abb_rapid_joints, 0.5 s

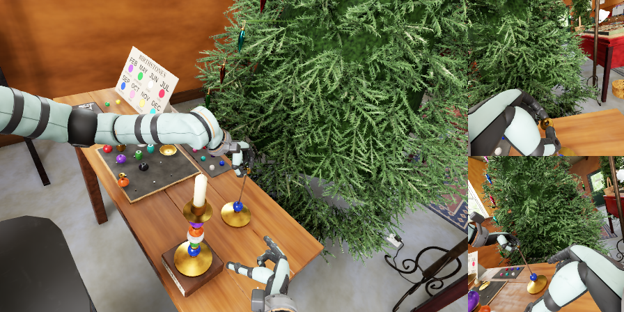R joints 4 40 -9 111 98 -49 43, 432 -175 184, 0 93 -37, 100 0 0, 61, tips 13 -11 103, 13 89 104, 5 36 63. L joints 50 17 -39 87 41 -87 110, 579 -4 186, 17 -48 -86, -94 -34 0, 7, tips 14 -25 90, 15 -52 92, 5 -36 57. Torso joints 361. Base. Camera 172 -323 662, 56 52 -64, 76 -63 15
T_ROB_R: MoveAbsJ [4.1,39.5,-8.8,110.9,97.7,-48.6,43.3], vmax, fine, tool0;
T_ROB_R: g_MoveTo 60.5;
T_ROB_R: Set_thumb [12.8,-10.6,103.2];
T_ROB_R: Set_index [13.0,88.8,103.9];
T_ROB_R: Set_middle [4.8,36.2,63.1];
T_ROB_L: MoveAbsJ [50.1,16.7,-39.1,86.7,41.5,-86.8,109.6], vmax, fine, tool0;
T_ROB_L: g_MoveTo 6.7;
T_ROB_L: Set_thumb [14.3,-24.8,90.0];
T_ROB_L: Set_index [14.8,-51.8,91.9];
T_ROB_L: Set_middle [5.4,-36.5,56.7];
Set_torso [360.8];
Set_base [0.0,0.0,0.0];

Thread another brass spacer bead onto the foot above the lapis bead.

T_ROB_R: g_MoveTo 60.4;
T_ROB_R: Set_thumb [12.6,-10.3,103.3];
T_ROB_R: Set_index [13.6,89.0,104.2];
T_ROB_R: Set_middle [4.8,36.2,62.9];
T_ROB_L: MoveAbsJ [49.7,16.8,-39.2,86.8,41.2,-86.4,109.5], vmax, fine, tool0;
T_ROB_L: g_MoveTo 4.3;
T_ROB_L: Set_thumb [14.0,-25.8,89.2];
T_ROB_L: Set_index [14.9,-49.2,90.9];
T_ROB_L: Set_middle [5.4,-36.4,56.2];
Set_base [0.1,-0.1,0.0];
